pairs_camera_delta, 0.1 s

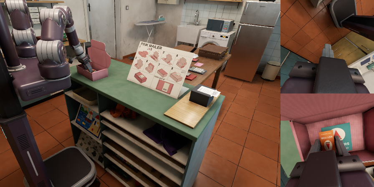R -405 -189 1324, 22 68 70, 72 37 -59, 52. L -820 -292 1277, -2 96 28, 11 28 -95, 0. Base. Camera 551, 4 -87 -50

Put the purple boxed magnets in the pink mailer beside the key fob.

R: position x=+0 y=-9 z=-5 rotation rx=+0.1 ry=+0.0 rz=+0.0 | L: position x=+0 y=+0 z=+0 | base forward=+0 left=+0 turn_left=+0.0
